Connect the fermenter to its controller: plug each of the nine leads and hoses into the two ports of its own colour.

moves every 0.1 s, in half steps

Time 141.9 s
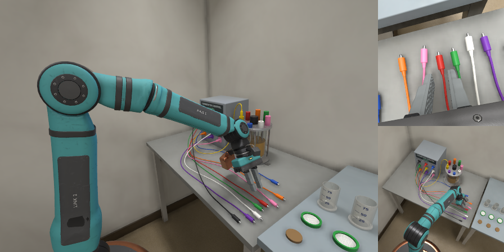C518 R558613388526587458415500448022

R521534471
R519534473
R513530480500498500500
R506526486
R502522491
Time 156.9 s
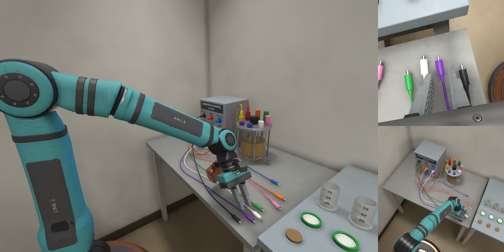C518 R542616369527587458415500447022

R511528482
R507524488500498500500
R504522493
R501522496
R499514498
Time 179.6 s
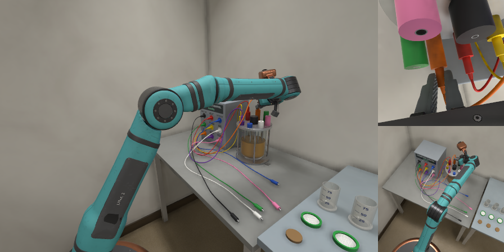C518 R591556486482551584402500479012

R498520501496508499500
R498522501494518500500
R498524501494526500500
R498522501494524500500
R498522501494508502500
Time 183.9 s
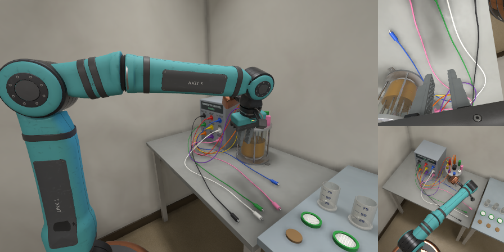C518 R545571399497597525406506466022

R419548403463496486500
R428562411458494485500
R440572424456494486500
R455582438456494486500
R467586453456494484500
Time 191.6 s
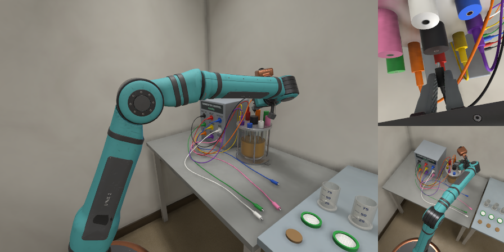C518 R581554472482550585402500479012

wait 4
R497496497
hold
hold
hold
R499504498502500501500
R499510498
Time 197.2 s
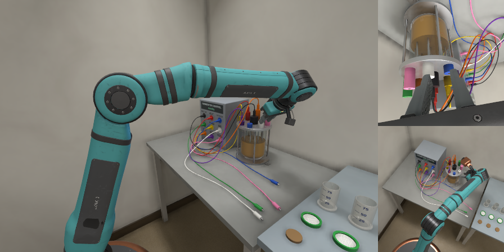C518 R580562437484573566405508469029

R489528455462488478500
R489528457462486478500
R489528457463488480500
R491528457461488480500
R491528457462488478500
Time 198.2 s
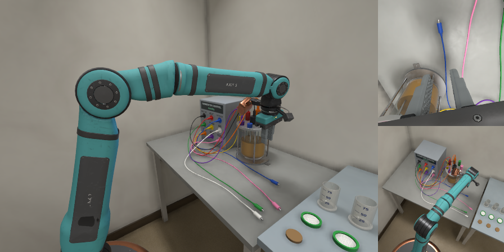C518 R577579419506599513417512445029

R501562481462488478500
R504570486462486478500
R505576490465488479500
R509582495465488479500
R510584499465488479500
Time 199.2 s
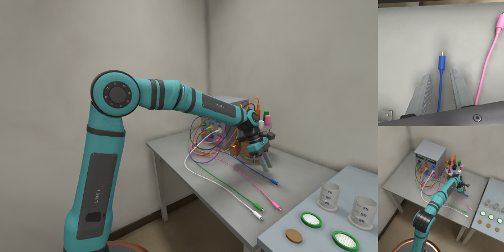C518 R580611417535588467430500428029

R499508498497498497500
R499498498499500498500
hold
hold
R507512490
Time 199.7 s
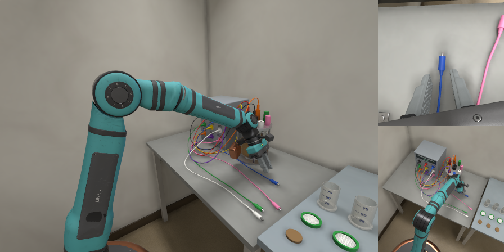C518 R581612417536587465431500428029

R517524480
R524536474
R522536477
R516530483
R509524489
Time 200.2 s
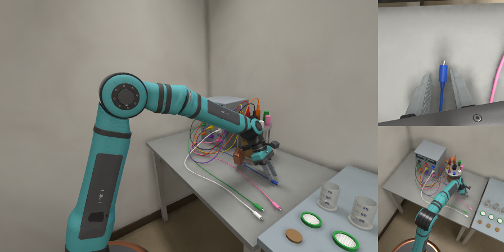C518 R585619413536587465431500428029

R504520493
R503520495
hold
R499506498
hold
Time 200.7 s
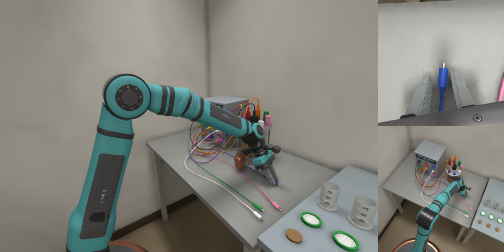C518 R586623412536587465431500428029

R498498499500500500471
hold
hold
hold
hold
hold
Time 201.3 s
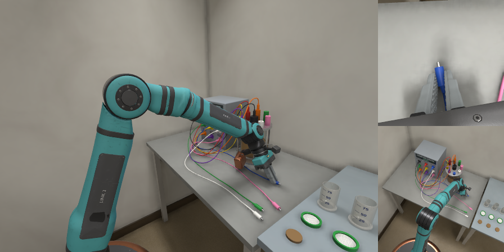C518 R586624412536587465431500428012

R492478494
R484456488502500501500
R475430485507502502500
R473414485512504505500
R473400493520508511500
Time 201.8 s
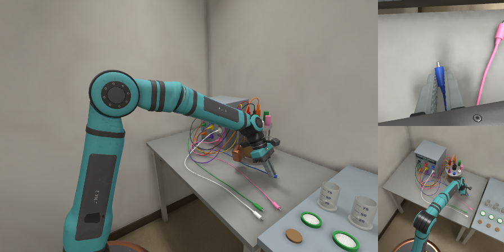C518 R582612410534589469430502429012

R477388500528510517500
R481382506533512521500
R482380509538512522500
R483384511538512522500
R483390513538512522500
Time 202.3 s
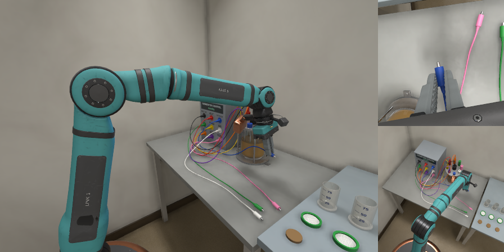C518 R577586412517598492423508437012

R484398517538514522500
R483408520538514522500
R484420523538514522500
R485430525537512520500
R486442529539512520500
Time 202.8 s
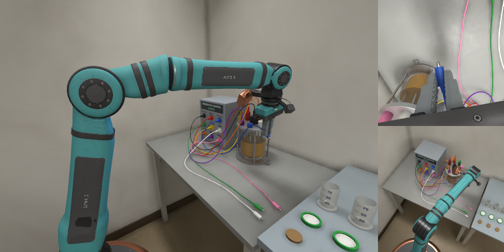C518 R574567417501598520415512449012

R486450531540512522500
R487456533540512522500
R489460533538512522500
R487460535538514522500
R487460533538514522500
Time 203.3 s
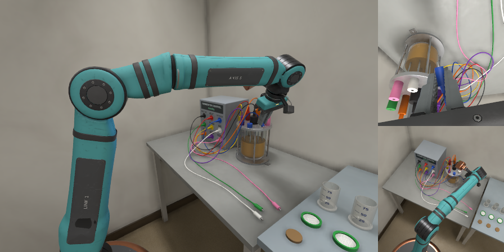C518 R572558425489586549408511461012

R489460533540514522500
R489460534540512522500
R489460541540512522500
R491462548538512522500
R495470574535512521500
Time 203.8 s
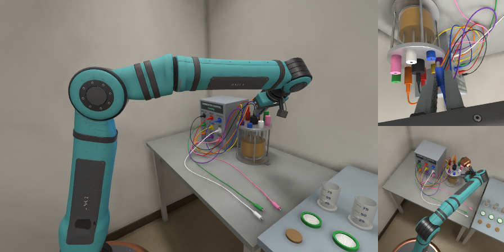C518 R570549434483565574404505473012

R500482600532510518500
R502496614527508513500
R504508605519506509500
R502524579512504507500
R503542551507504504500
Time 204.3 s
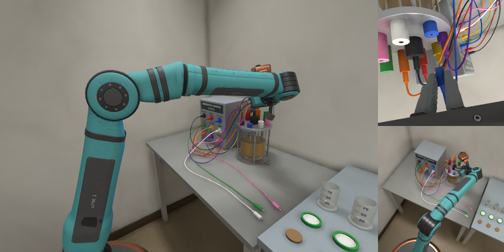C518 R571551456481551584402500478012

R501550525
R498548509
R496532501
hold
hold
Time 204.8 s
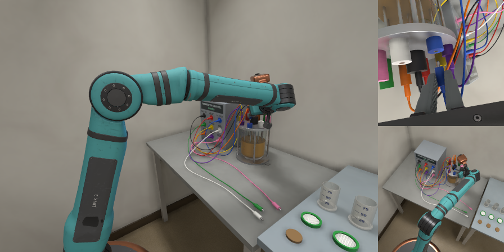C518 R571559458482550585402500480012

hold
R498502499500498500500
R498510499
R498514501
R498514501
R498514499
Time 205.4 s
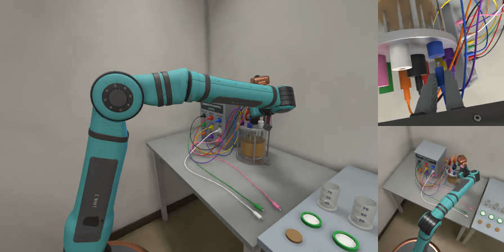C518 R571562458481550585402500479012

R498514499
R499514498499504498500
R499514498498508499500
R498516499498516499500
R498518501496522499500
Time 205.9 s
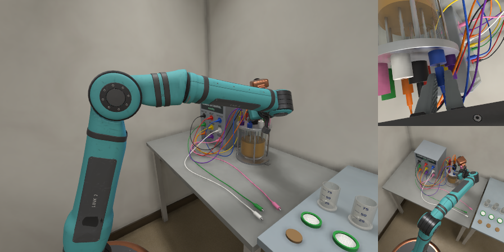C518 R571565458485550585401500483012

R498516501496526499500
R498514501496526499500
R500514500496520501500
hold
R500514500494502502500
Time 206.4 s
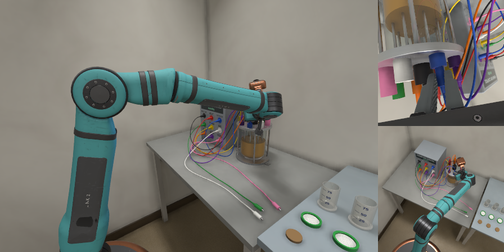C518 R571566458500550587400500499012

hold
hold
R498518501494492500500
R498522501492482500500
R498524501492472500500
R498524501492468500500
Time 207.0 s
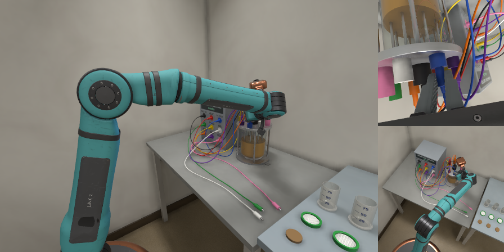C518 R571566458492551586400500491012

R498522501494474500500
R498520501494484500500
R498514501
R498506501496496499500
R498498501498498501500
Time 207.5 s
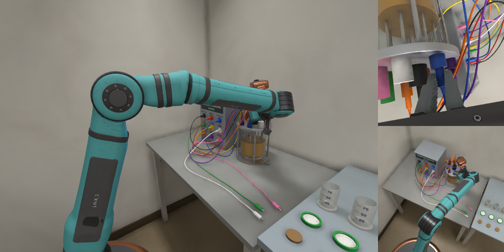C518 R571566458482551584402500479012

R498490501502498499500
R498490499502500499500
hold
hold
R498494499
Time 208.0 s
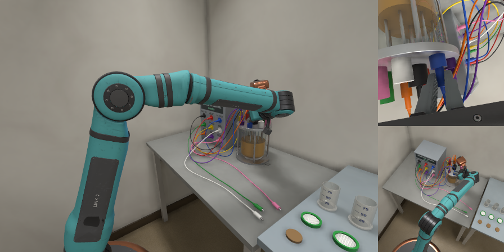C518 R571566458481551584402500478012

R498498499502500499510
hold
hold
hold
R499500498
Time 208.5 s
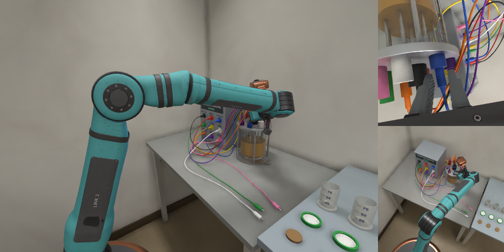C518 R571566458482550584402500478022

hold
hold
hold
R503490480
R508484458
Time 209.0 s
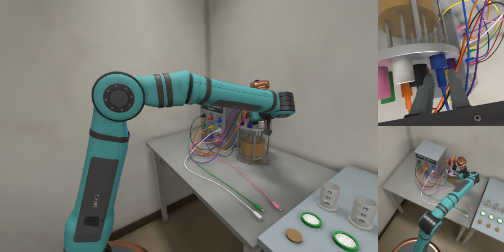C518 R571566458481550584402500478022

R513480431498500499500
R517482416493500498500
R519488401483498492500
R518496391474496489500
R505504390464492485500
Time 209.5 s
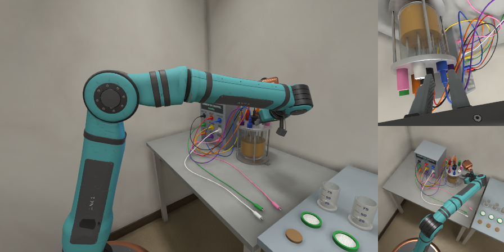C518 R575564436483560578403502477022

R488512397460492485500
R468518407458492483500
R456522413457492481500
R449522417457492481500
R447520418457492481500
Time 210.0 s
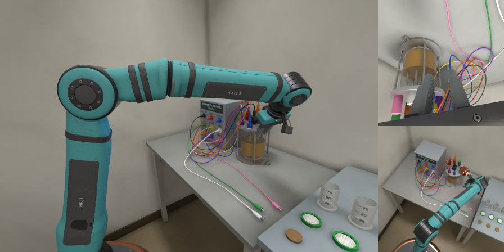C518 R568568416488583554405506470022

R447520418457492481500
R447522420457492481500
R452526422458492483500
R456532428456492484500
R461538432456492484500
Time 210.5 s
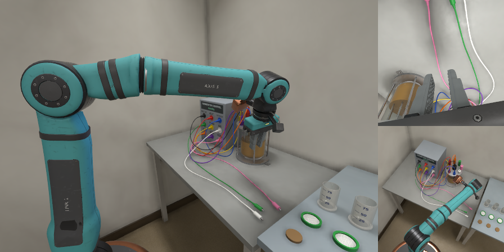C518 R557575398498597524408507462022

R465544439457492481500
R470552448457492481500
R476560453457494481500
R482568461458494483500
R487576469459494483500
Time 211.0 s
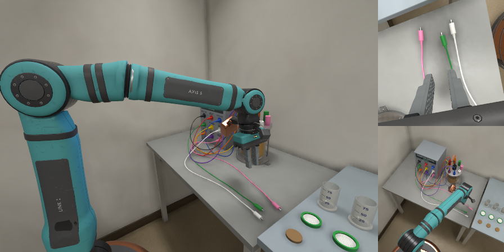C518 R551588387510599491411505455022

R491582476459492483500
R495586483459492483500
R499584488462492484500
R502576491467494487500
R502562493474496489500
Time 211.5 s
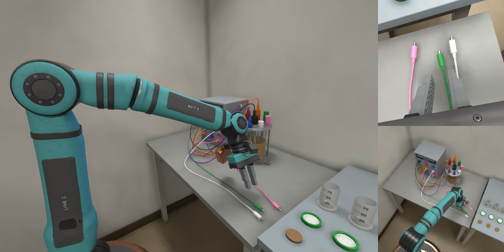C518 R551607384523590463414501449022

R501546496481496491500
R499524496
hold
hold
R498498501500500500500
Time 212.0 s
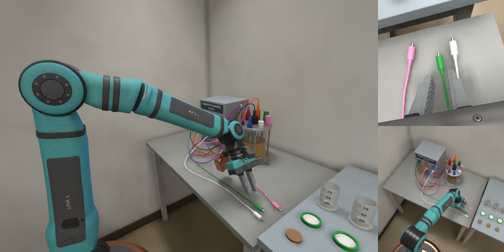C518 R551612384526587458415500447022

hold
hold
R499498498
hold
R504506493
R509518483
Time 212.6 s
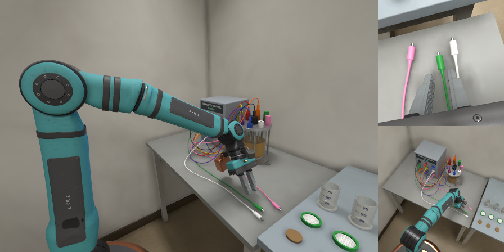C518 R551612384526587458415500447022

R515530475
R516534470
R514532475
R509526483
R505524490
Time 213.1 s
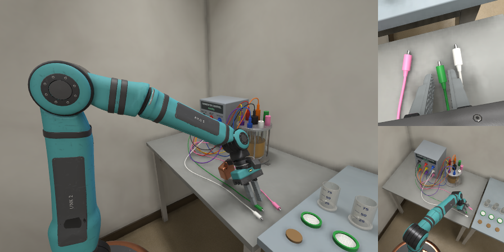C518 R555620378526587458415500447022

R503522495
R501518496
hold
hold
hold
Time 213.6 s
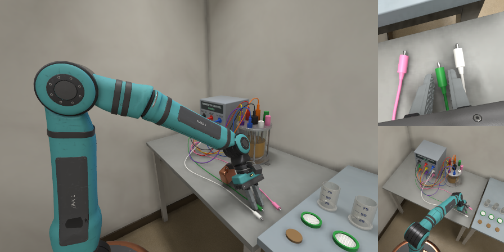C518 R555623377526587458415500447022

R498498499500498500478
hold
hold
hold
R500498500
hold
